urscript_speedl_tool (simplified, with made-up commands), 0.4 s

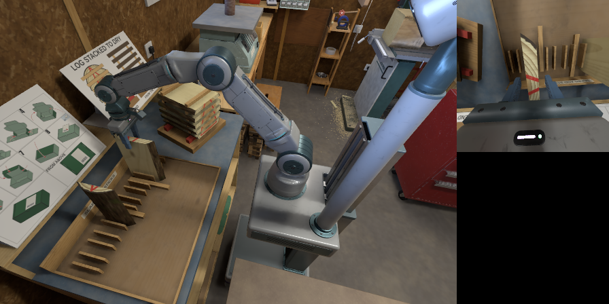R -360 604 613, 1 100 -1, -23 0 -97, 50. Base. Camera 844, 1 73 68, 100 -2 0

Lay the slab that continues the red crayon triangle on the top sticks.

speedl(in_tool([0.001, -0.002, 0.028, 0.00, 0.00, 0.00]), a=5)
rq_move(255)
set_base([0.000, 0.000, 0.000])
